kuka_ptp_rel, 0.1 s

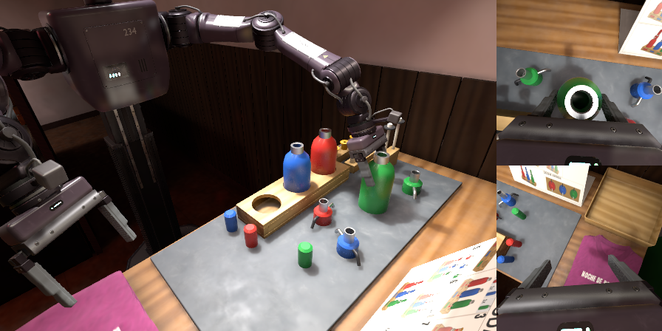R joints 114 50 -123 85 -50 13 -79, 646 -278 254, 39 22 -89, 48 -88 0, 110. L joints 87 35 -115 44 -43 8 -69, 736 385 124, 46 2 -89, 4 -100 0, 80. Torso joints 785. Base. Camera 1024 -270 585, -68 51 -53, 64 76 -8

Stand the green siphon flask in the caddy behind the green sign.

R: PTP_REL {A1 0.02, A2 0.06, A3 -0.01, A4 0.05, A5 0.00, A6 -0.01, A7 -0.01}
L: PTP_REL {A1 0.31, A2 0.29, A3 0.06, A4 0.58, A5 -0.22, A6 -0.23, A7 0.08}
L: GRIP(70.3)
